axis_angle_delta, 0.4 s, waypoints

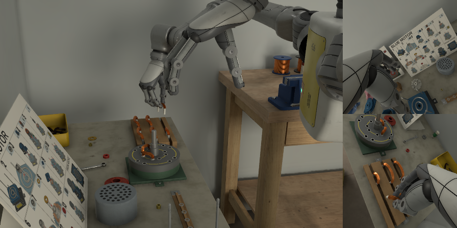R 567 -278 115, -20 -27 -94, 57 75 -33, 3, tips 17 40 134, 26 59 135, 7 59 135, -11 47 60. L 367 350 375, 0 0 -100, -92 -39 0, 104, tips 9 10 133, 25 -112 135, 6 -113 135, -11 -113 131. Base. Camera 321 1020 566, 15 -92 -35, -99 -16 0

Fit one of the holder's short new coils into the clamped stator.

right position: -0.9 3.3 0.6; rotation: -0.01 0.03 1.00 26.0; gripper: 0.0; thumb: 0.1 1.1 -0.3; index: -0.1 -0.5 -0.2; middle: 0.0 -0.5 -0.2; ring: 0.0 -0.1 0.0
left position: 0.0 0.0 0.0
base: 0.0 0.0 0.0
